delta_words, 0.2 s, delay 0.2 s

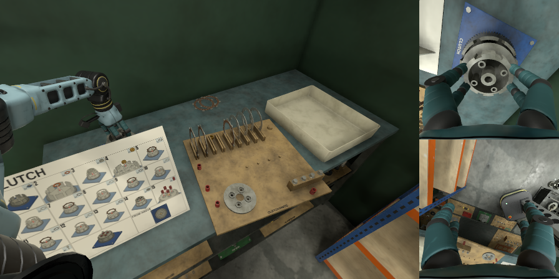R 545 375 -46, 0 100 -1, -63 -1 -78, 112, tips 19 -66 131, 19 66 131, -19 66 131, -19 -66 131. L -344 527 524, 1 100 0, -77 1 64, 65, tips 18 40 130, 19 -42 131, -19 -42 131, -19 40 131. Base. Head 20 46. Camera 646, 0 72 69, 100 0 0

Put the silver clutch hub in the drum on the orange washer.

R right 0t500500500i500500500m500500500r500500500 L down 11 close 15t501472494i498544487m498544487r498458486 B500500500
